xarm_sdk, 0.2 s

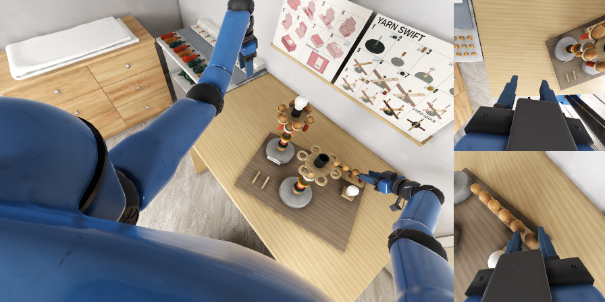R 687 -377 89, 52 48 -71, 67 -74 0, 36. L 749 253 391, 13 -11 -99, -66 -75 0, 48. Base. Camera 93 29 874, 48 23 -85, 43 -90 0
right.set_servo_cartesian([686.6, -376.7, 88.7, -179.9, -44.9, 42.2])
right.set_gripper_position(328)
left.set_servo_cartesian([749.1, 253.1, 391.5, -179.9, -9.9, -41.6])
left.set_gripper_position(434)
base.move(0.0, 0.0, 0.0)

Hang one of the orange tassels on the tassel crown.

right.set_servo_cartesian([685.9, -377.4, 89.2, -179.9, -44.8, 42.2])
right.set_gripper_position(2)
left.set_servo_cartesian([748.8, 253.3, 391.7, -179.9, -9.9, -41.6])
base.move(-0.1, 0.0, 0.0)
